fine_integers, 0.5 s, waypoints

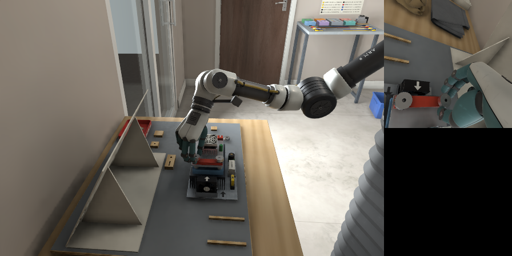R 585 -288 953, 0 0 -100, 72 70 0, 24, tips 15 27 124, 24 66 125, 6 65 125, -10 40 66, -21 39 59. Base. Camera 728 378 1466, -17 -84 -52, -98 21 -2
58455,-28823,95313,-12179,-28898,-24,2353,1453,2722,12411,2381,6602,12493,589,6546,12541,-972,4039,6593,-2095,3937,5930,0,0,0

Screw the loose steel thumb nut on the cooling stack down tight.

58425,-28763,95285,-12904,-28654,-34,1557,1454,2963,12418,2381,6115,12494,589,6096,12541,-974,4039,6609,-2146,3945,5861,-2,-15,-3
